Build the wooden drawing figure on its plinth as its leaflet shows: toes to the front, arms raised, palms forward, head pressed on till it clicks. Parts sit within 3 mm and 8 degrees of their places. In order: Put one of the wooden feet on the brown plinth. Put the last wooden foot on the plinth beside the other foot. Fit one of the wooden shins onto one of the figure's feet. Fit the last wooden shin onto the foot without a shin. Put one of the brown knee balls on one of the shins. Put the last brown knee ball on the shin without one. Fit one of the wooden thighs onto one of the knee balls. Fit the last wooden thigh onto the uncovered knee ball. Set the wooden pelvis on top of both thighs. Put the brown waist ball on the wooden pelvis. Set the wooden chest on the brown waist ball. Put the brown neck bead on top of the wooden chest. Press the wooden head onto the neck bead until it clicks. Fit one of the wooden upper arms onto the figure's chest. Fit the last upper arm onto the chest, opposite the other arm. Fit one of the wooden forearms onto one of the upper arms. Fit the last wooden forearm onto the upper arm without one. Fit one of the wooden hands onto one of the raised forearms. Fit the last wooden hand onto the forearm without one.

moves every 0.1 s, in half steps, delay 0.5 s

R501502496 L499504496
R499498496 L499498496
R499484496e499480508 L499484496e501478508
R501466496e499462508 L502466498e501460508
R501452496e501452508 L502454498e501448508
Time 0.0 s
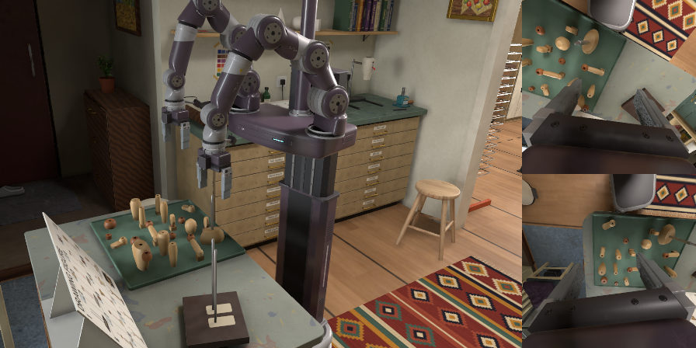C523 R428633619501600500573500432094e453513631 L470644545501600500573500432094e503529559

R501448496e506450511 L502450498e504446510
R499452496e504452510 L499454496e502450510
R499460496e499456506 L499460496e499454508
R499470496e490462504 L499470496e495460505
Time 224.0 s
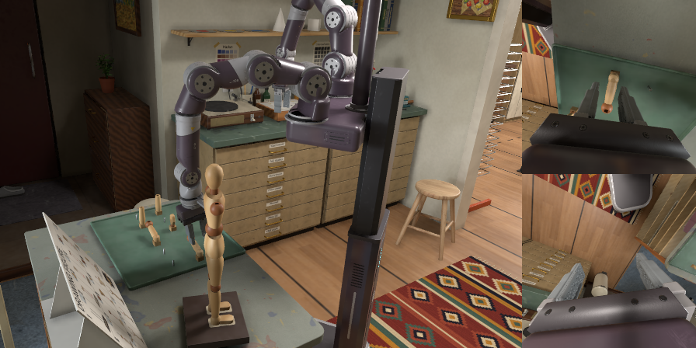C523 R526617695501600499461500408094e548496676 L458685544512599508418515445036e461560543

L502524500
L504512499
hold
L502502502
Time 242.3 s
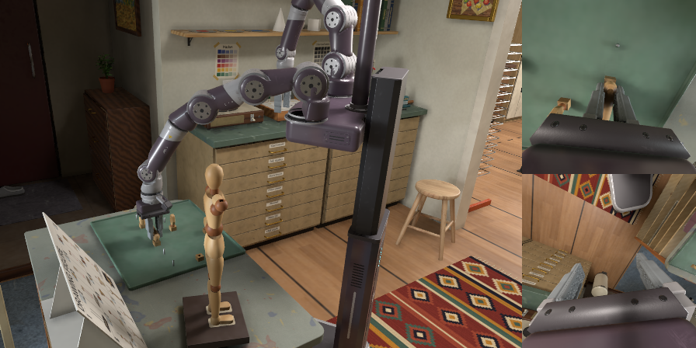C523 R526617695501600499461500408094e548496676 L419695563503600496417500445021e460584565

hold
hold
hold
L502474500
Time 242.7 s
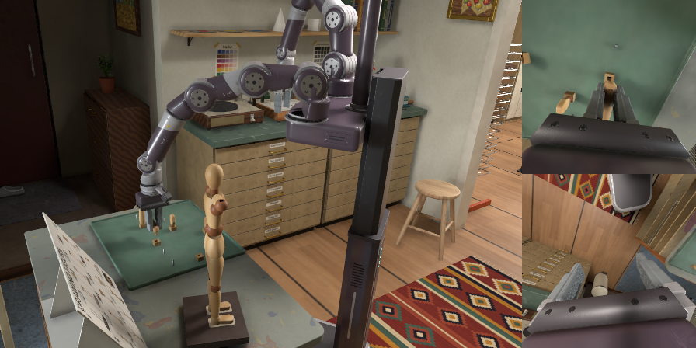C523 R526617695501600499461500408094e548496676 L419687563503600496417500445021e458575565

L504446499
L512420488
L522410474500502500500
L535412456500506498500
L547422439500510498500
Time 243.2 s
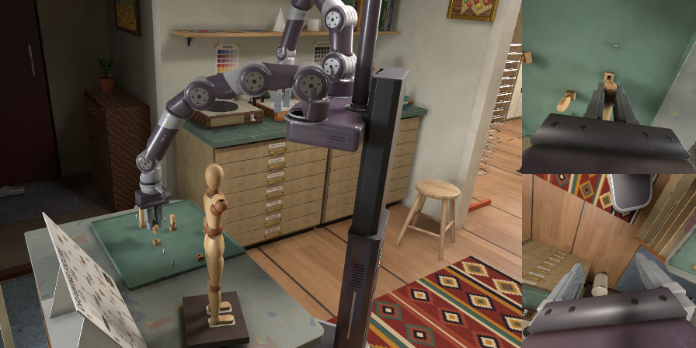C523 R526617695501600499461500408094e548496676 L419686563504600496417501445021e458574565

L553428430500510498500
L555430428500510498500
Re504498497 L554432426500510498500e528420449
L554432426502510498500
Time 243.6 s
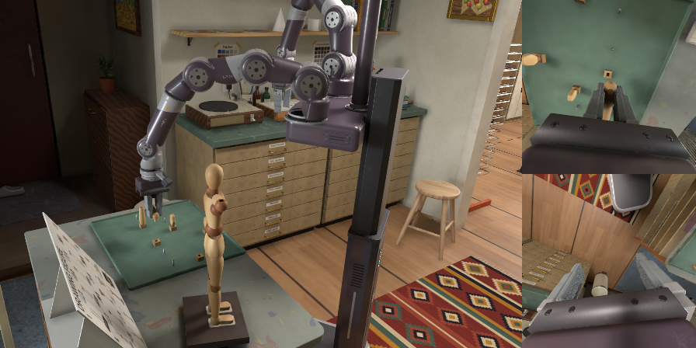C523 R526617695501600499461500408094e548496676 L421672560502600496416499445021e458557563

L555432428500510498500
L557432427500510498500
L555430428500510500500
L555430428500510500500
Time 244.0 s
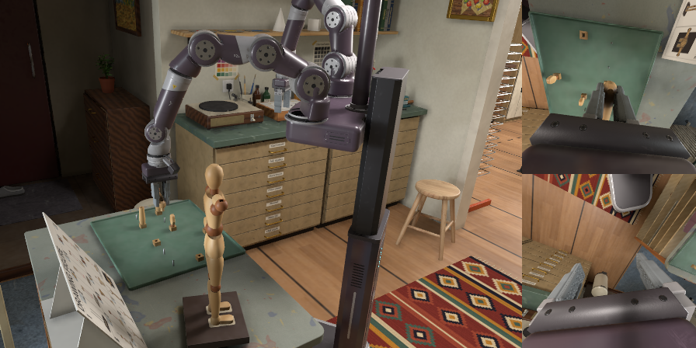C523 R526617695501600499461500408094e548496676 L430656547502600496413500451021e463538554

L557432427500510498500
L556432426500510498500
L554432426500510498500
L555430428500512498500
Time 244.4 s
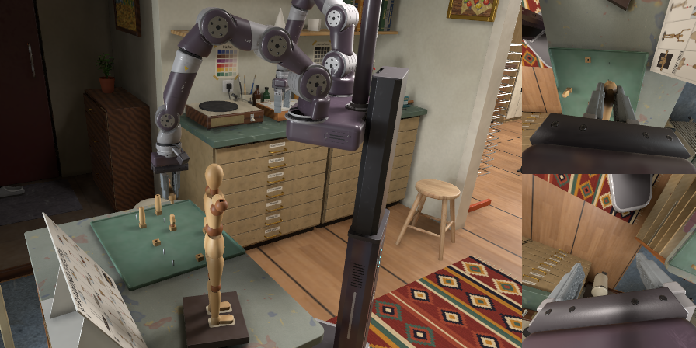C523 R526617695501600499461500408094e548497676 L439643534502600497410500457021e471523544

L555430428500510498500
L555432428500510498500
L555432428500510498500
L553434430500510498500
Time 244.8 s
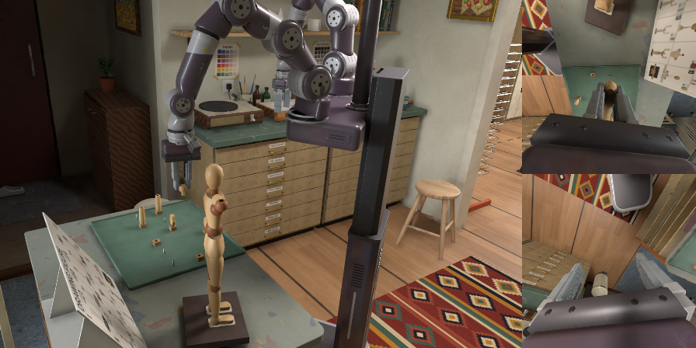C523 R526617695501600499461500408094e548497676 L450629519501600497407500463021e484511536

L550446437500510498500
L542462446500508500500
L527486467
L511504484
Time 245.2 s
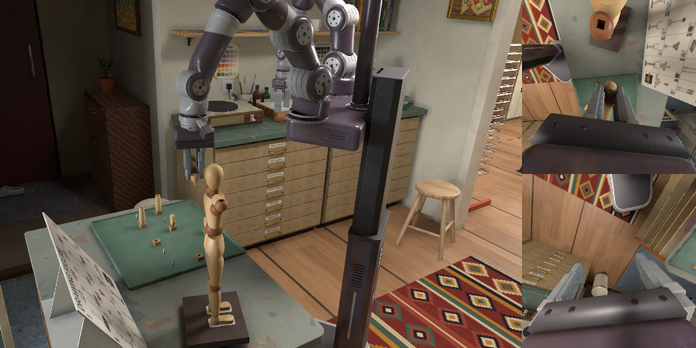C523 R526617695501600499461500408094e548497676 L462612502501600498404500471021e496502532

L503512495
L502510500
L502506500
L504504501500502500500
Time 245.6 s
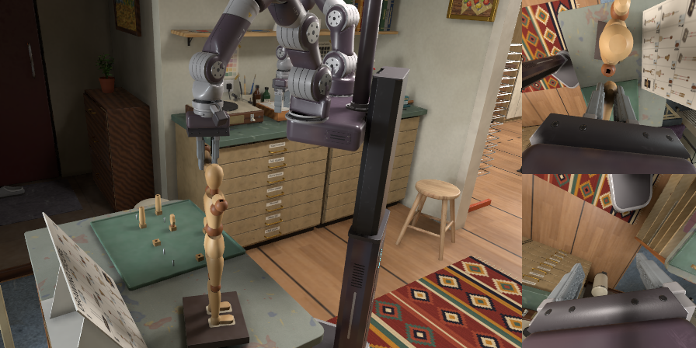C523 R527616695500600499461500408094e548497676 L472601489500600498403500478021e505498529

hold
L502502502500500500500
hold
hold
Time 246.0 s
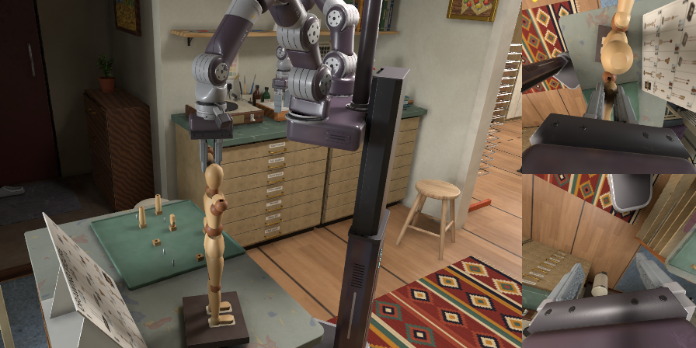C523 R526616695501600499461500408094e548497676 L473602487501600498402500478021e506499527

hold
L502502500
L502506500500500502500
L502508500499498504500
L502510502499498504500
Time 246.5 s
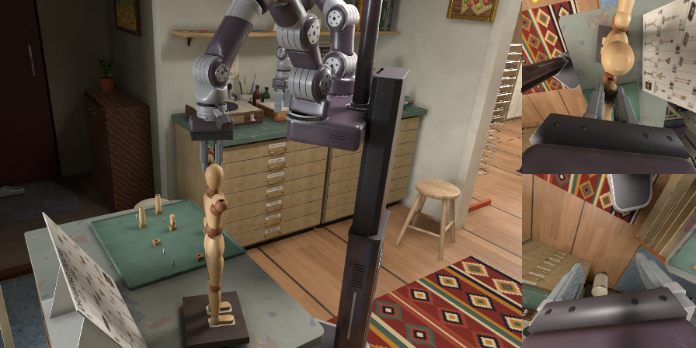C523 R526616695500600499461500408094e548497676 L473603487501600498402501478021e505499527

L502510502
L502512502500500502500
L500514502
L500514502
L500512502
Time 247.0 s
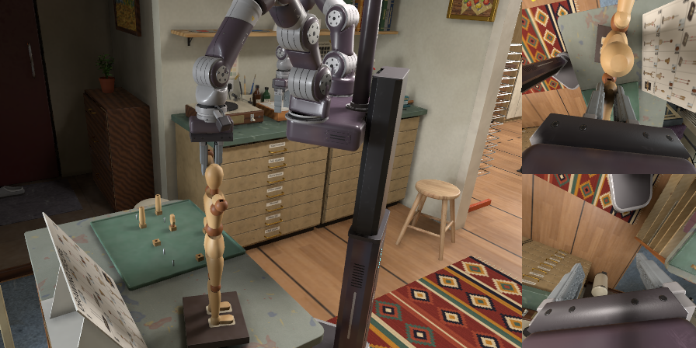C523 R526616695501600499461500408094e548497676 L473604486500600498402499478021e505499527

L502512502
L502512502
L502512502
L502510502
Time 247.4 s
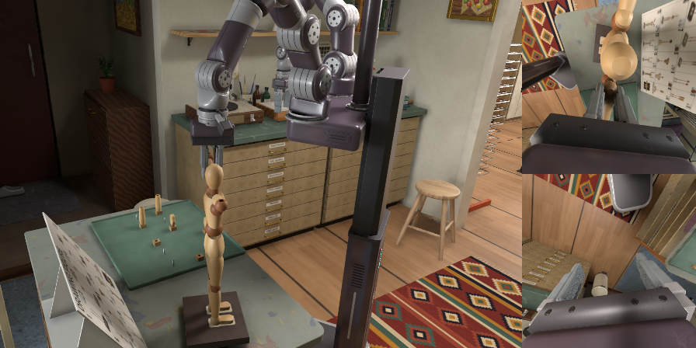C523 R526616695500600499461500408094e548497676 L473606486498600498403498478021e505500526

L502506502
hold
hold
L502504500500500500510
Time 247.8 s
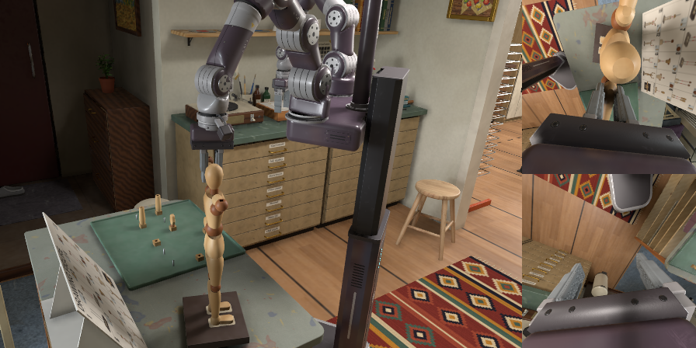C523 R526616695500600499461500408094e548497676 L473608486498600498403498478021e504501525

L502504500500500500509
hold
hold
L503500504
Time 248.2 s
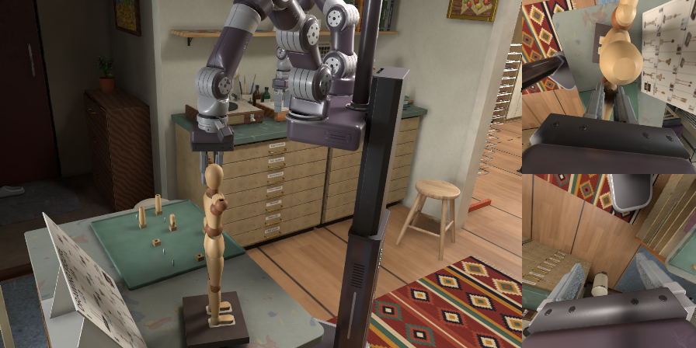C523 R526617695500600499461500408094e548497676 L473609486498600498403497478021e504502524

hold
hold
hold
Re510504490 L502476502e513494518
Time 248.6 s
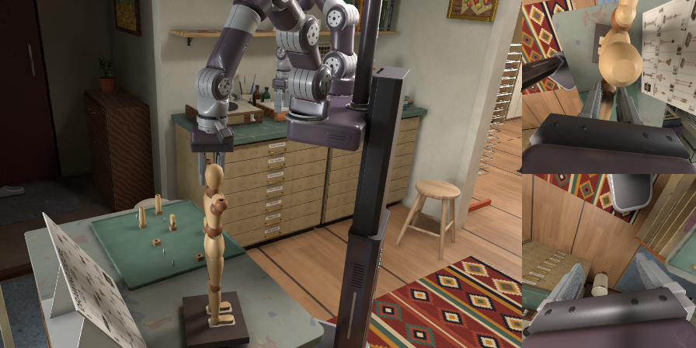C523 R526616695501600499461500408094e548497676 L473610486498600498403498478030e504502524

L501452506
L490438524504496501500
L473440545509492503500
L451460569513490504500
L433478584515488504506
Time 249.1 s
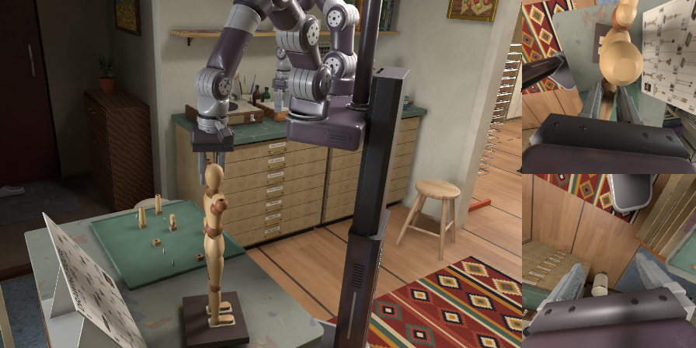C523 R526616695500600499461500408094e548497676 L473610486498600498403498478030e504502524

L427494594517486505500
L427504596519484505500
L429514597519484507500
L429522597519486507500
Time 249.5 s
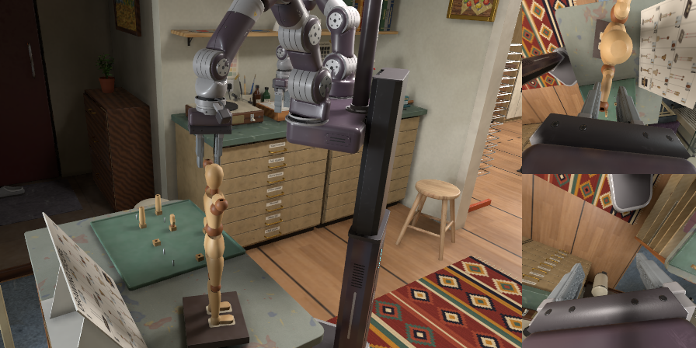C523 R527616695500600499461500408094e549497675 L470598491497600500403497475030e507497531

L433530595517486507500
L435540592518486509500
L438552590518486509500
L441560585516488509500
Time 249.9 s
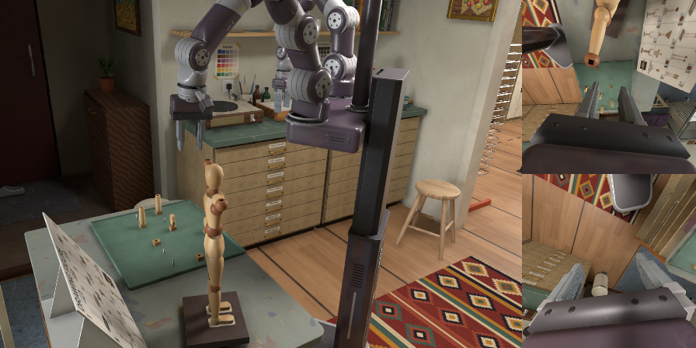C523 R526617695501600499461500408094e549497675 L456596509494599510406498465036e502497537

L445566580514488508500
L448572578514488508500
L452578575512488508500
L453580571512488510500
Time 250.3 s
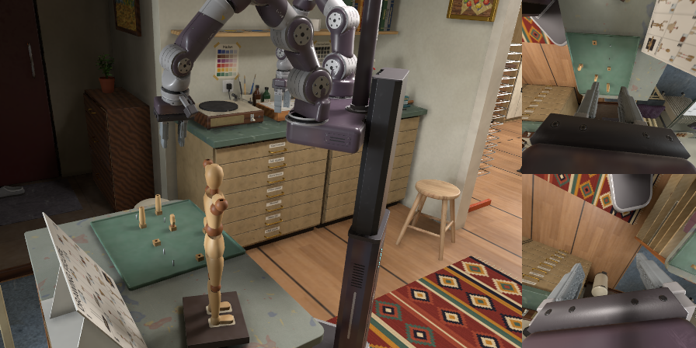C523 R526617695500600499461500408094e549497675 L442602528489597521411499455036e494501541

L457584568512490510500
L458586566510490509500
L462590563510490509500
L462590563510490509500
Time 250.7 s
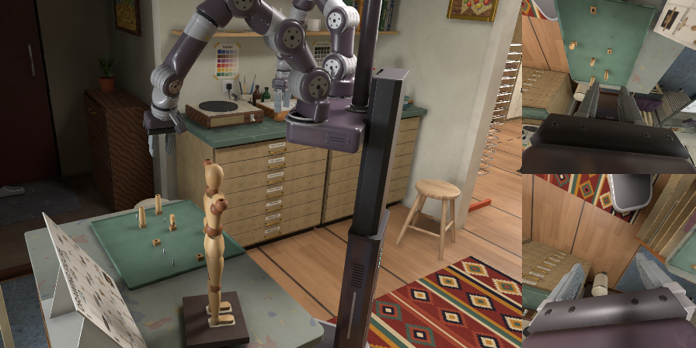C523 R526617695501600499461500408094e549497675 L431613543483595528414500449036e483509544

L464592561510490509500
L466592561510490509500
L465594559508490509500e469594534
L465594557508490509500
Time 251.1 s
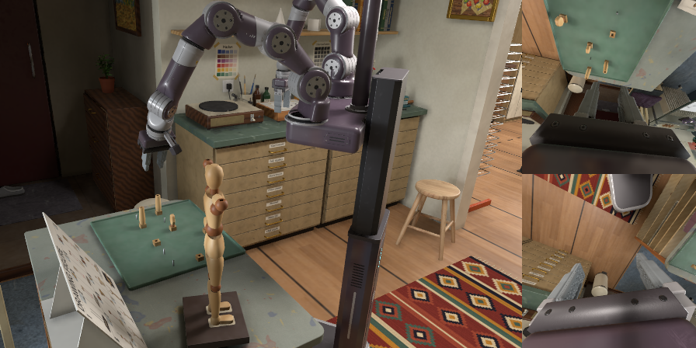C523 R526617695500600499461500408094e549497675 L420632560476591534419500442036e472523549

L467596554508490509500
L470594552508492509500
L475584545505492507500
L481572534505494507500
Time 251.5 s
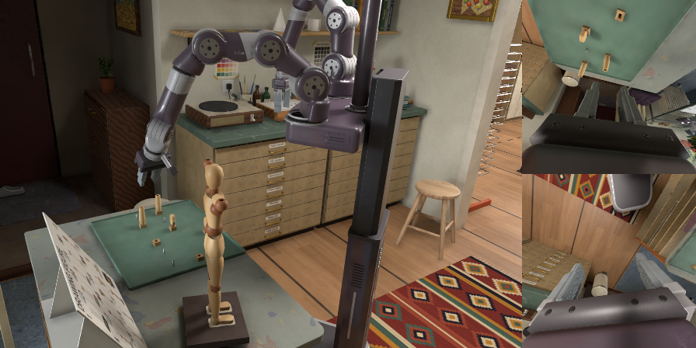C523 R526617695500600499461500408094e549497674 L413649571470588538422501437036e464541555

L489550518
L497530507
L500516502500498502500
L500512502
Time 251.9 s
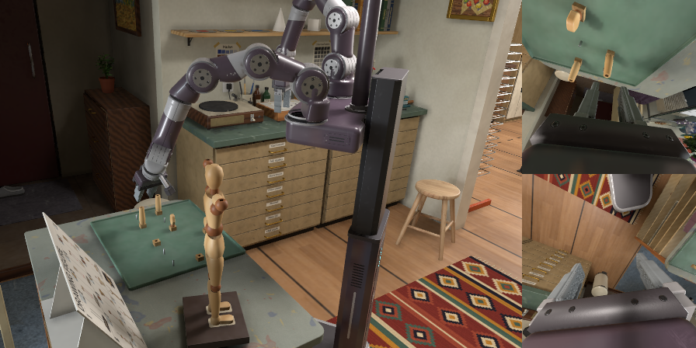C523 R526617695500600499461500408094e549497674 L405671584463583541427501432036e460562561

L500510500
hold
L502502500
L502502500
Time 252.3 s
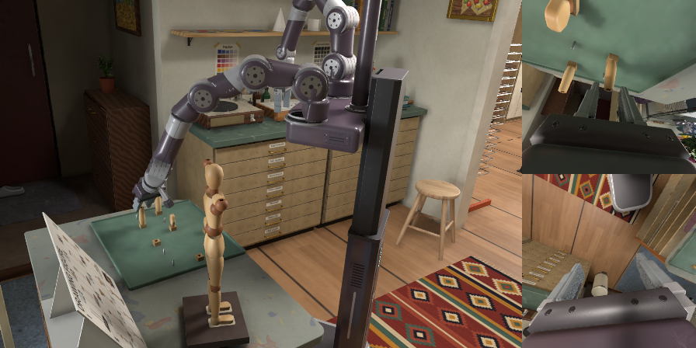C523 R526617695500600499461500408094e549497674 L402681589460582542428501430036e461575564

hold
hold
hold
L502518502
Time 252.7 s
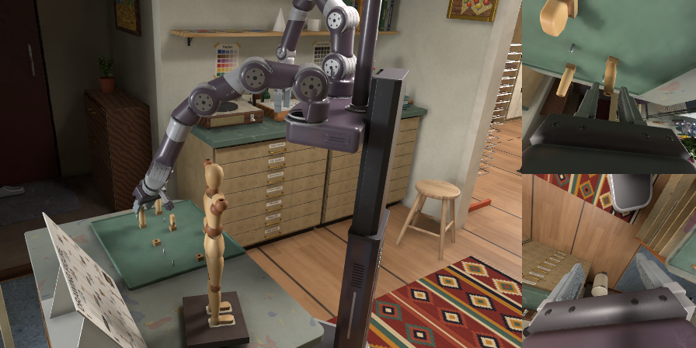C523 R526617695501600499461500408094e549497675 L402683589460581542429501430036e461578564

L502536502
L504546501
L502544500
L502536500
L502526500
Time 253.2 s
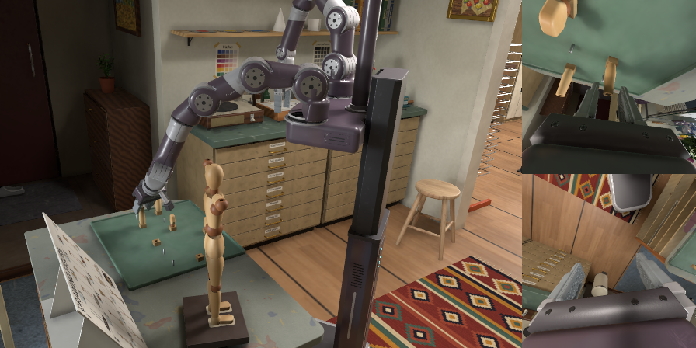C523 R526617695501600499461500408094e549497675 L402684589459581542429501430036e461578564

hold
hold
L502502500
L502502500500500500479
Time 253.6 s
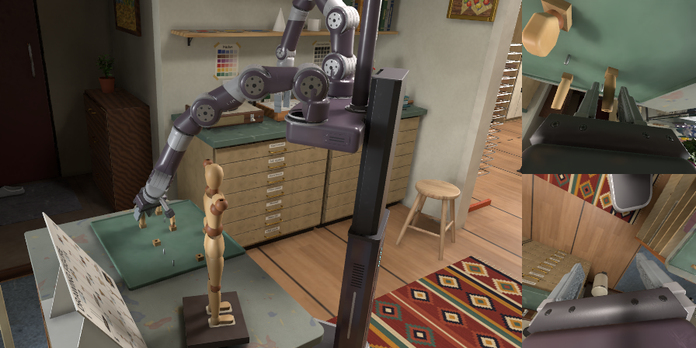C523 R526617695500600499461500408094e549497675 L402692589460581542429501430036e463587565

hold
hold
hold
L502500500
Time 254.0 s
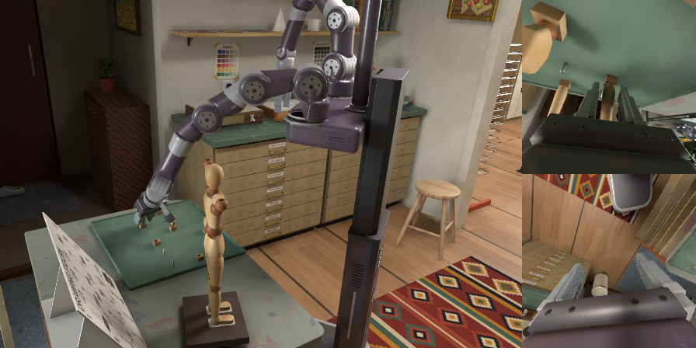C523 R526617695500600499461500408094e549497675 L402695589460581542429501430036e464590565

L502492500
L502484500
L502472500
L502464500
L502462500
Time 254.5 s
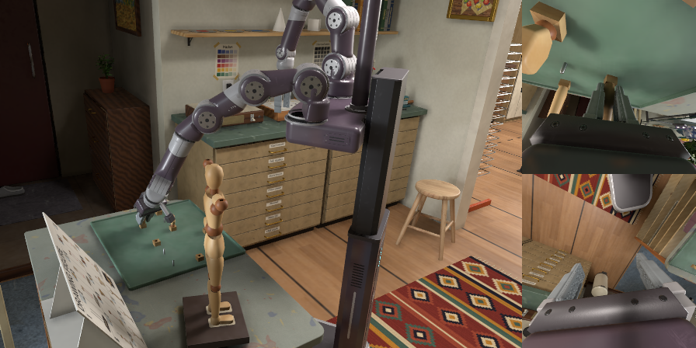C523 R526617695501600499461500408094e549497675 L402695589460581542429501430020e464591565

L502466500
L502478502
L502490502
hold
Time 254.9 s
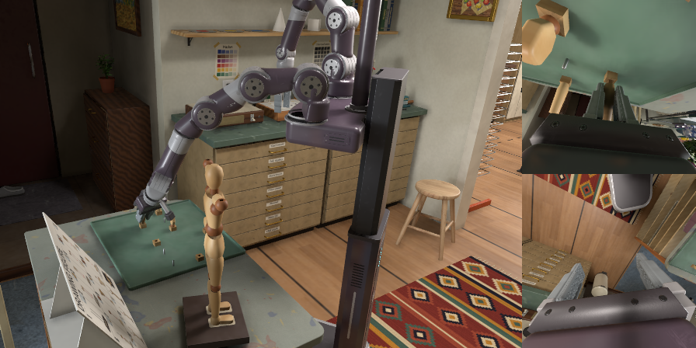C523 R526617695501600499461500408094e549497675 L402692589459581542429501429020e463587565

hold
hold
L504474497e488464500
Re502498500 L505446491e489436496
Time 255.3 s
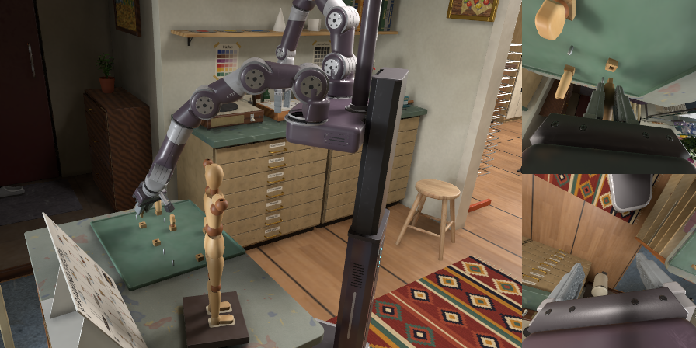C523 R526617695501600499461500408094e549497675 L402685589459581542429501429020e462579565

L509424470500494500500
L518418448500488498500
L521412432500486498500
L522412427502486498500
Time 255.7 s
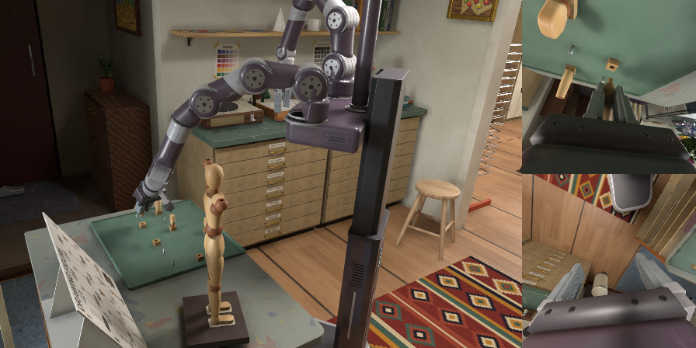C523 R526617695501600499461500408094e549497675 L402684589460581542429501430020e462579565

L522414425502486498500
L522416425502484498500
L522418425500484498500
L523416423500484498500
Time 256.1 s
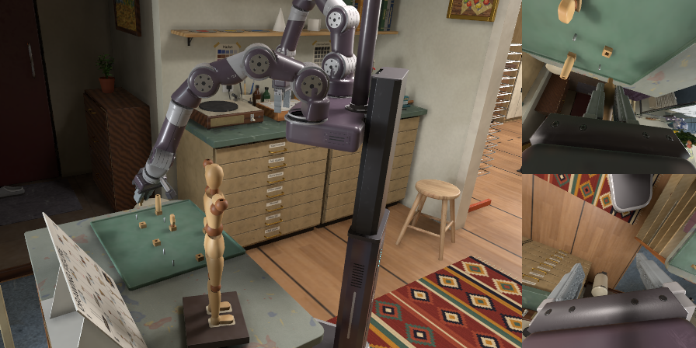C523 R526617695501600499461500408094e549497675 L403668582457581539433500425020e461563561

L525418423500484498500
L527418422502484498500
L529420420502482498500
L531422420502482498500
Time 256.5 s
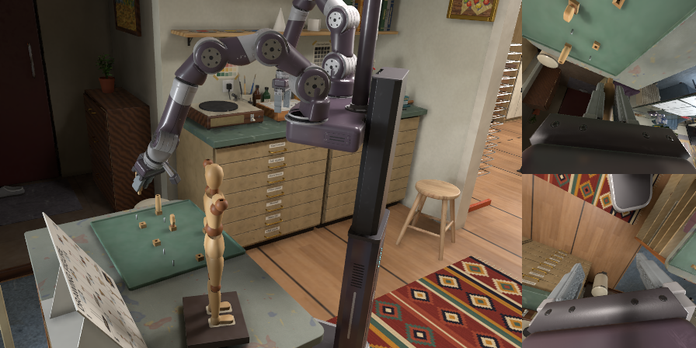C523 R526617695501600499461500408094e549497675 L407652568454581536441501419020e466545553

L531422418500482498500
L535424417500482498500
L539428416502482498500
L541430416502482498500
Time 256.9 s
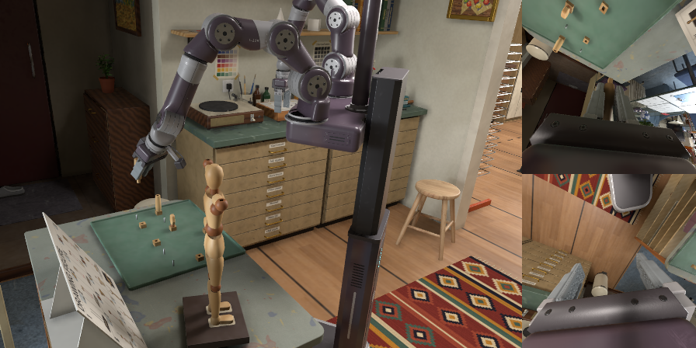C523 R526617695501600499461500408094e549497675 L412633550450581530452502412020e474528545

L542432414500480498500
L544436411500480500500
L548440413502480500500
L554444410502480498500
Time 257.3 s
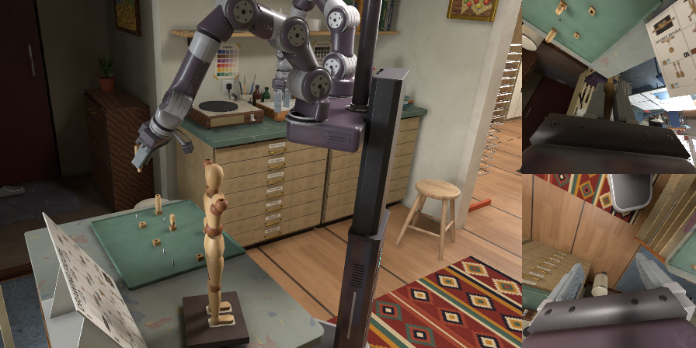C523 R526617695501600499461500408094e549497675 L418617533447582523464503407020e484515539

L556448409502478498500
L559456407502476498500
L561462406500476498500
L565466406500476498500
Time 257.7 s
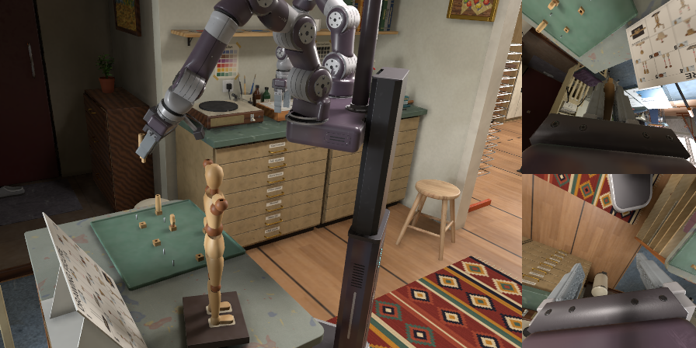C523 R526617695501600499461500408094e549497675 L427603515445582517477504403020e495505534

L569472407500476498500
L571476407500476500500
L574484410502476500500
L578488410502476498500
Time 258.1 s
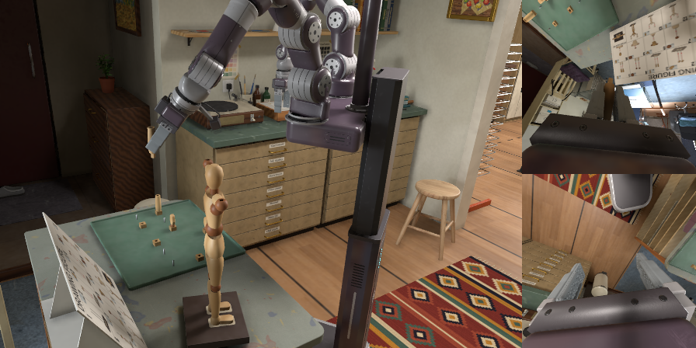C523 R526617695501600499461500408094e549497675 L438592496444582509492506400020e505500530

L580494411502474498500
L583498413500474500500
L583502415500474500500
L581506417500476498500
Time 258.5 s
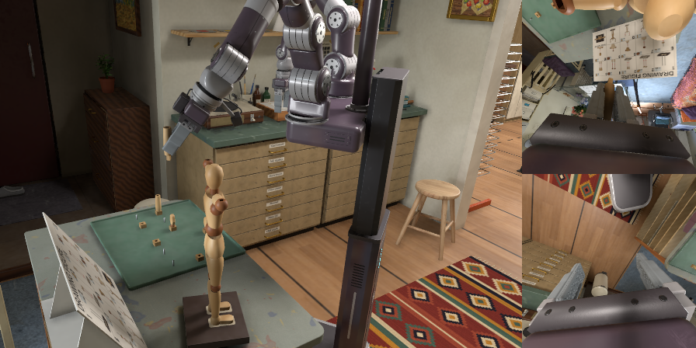C523 R526617695500600499461500408094e549497675 L452586477443582500508506401020e512499526

L571514429500478498500
L557518444500482500500
L535520466500488500500
L516520487
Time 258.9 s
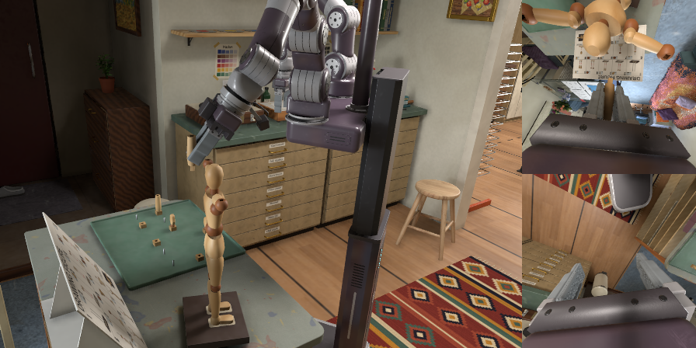C523 R526616695500600499461500408094e549497675 L468585458444582492526508404020e519500519

L506514499
L502510502
L502506502
L502506502
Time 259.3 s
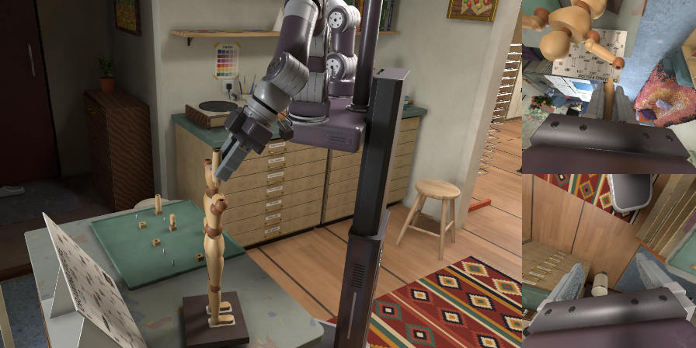C523 R527616695500600499461500408094e549497675 L481588445446583485539509408020e525505512

hold
hold
L500500502
hold
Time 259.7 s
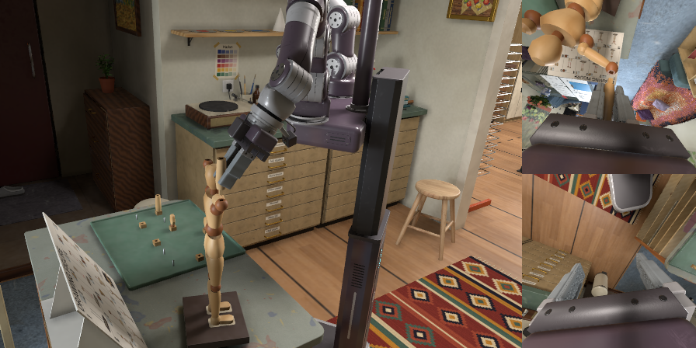C523 R527616695500600499461500408094e549497675 L482590444446583484540508409020e526506510

hold
hold
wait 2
L501500504
hold
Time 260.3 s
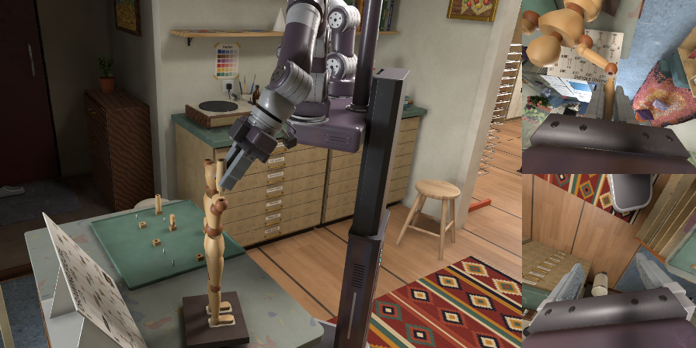C523 R527616695500600499461500408094e549497675 L482591443446583484540508409020e525507510

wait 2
L501504504
L501508506500498498500
L501510506497498496500
L501510506
L501510506
L501512506
L503512504500498498500
